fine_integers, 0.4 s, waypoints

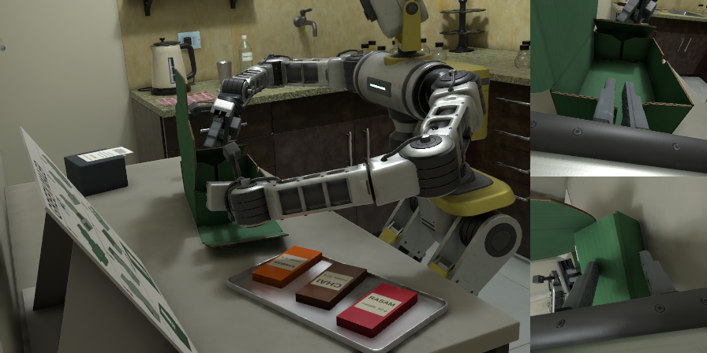R 491 -99 79, 51 67 -55, -3 -62 -78, 54. L 501 144 68, -4 -98 -17, -99 6 -12, 11. Base. Camera 732 1276 447, -25 -92 -30, -96 28 -7
49137,-9860,7859,-21834,3233,-5759,5431,50061,14372,6766,12325,-14477,11795,1109,0,0,0

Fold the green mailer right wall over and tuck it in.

49494,-6167,8388,-23881,2860,-6105,5029,50134,14677,5778,12444,-14493,11675,1229,-1,8,4
